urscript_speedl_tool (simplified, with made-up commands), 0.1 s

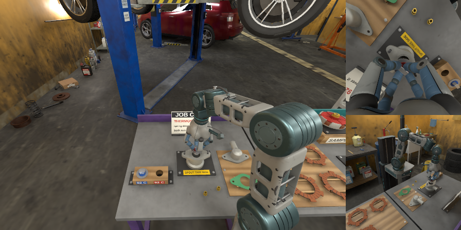R 115 566 487, 0 100 0, -100 0 -2, 22, tips 0 -20 156, 13 0 156, 0 20 156, -13 0 156. Base. Camera 1557, 0 61 79, 100 0 0

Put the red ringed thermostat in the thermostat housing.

speedl(in_tool([0.000, 0.002, 0.050, 0.00, 0.00, 0.00]), a=5)
rq_move(243)
set_thumb([0.000, 0.000, 0.000])
set_index([0.000, 0.000, 0.000])
set_middle([0.000, 0.000, 0.000])
set_ring([0.000, 0.000, 0.000])
set_base([0.000, 0.000, 0.00])
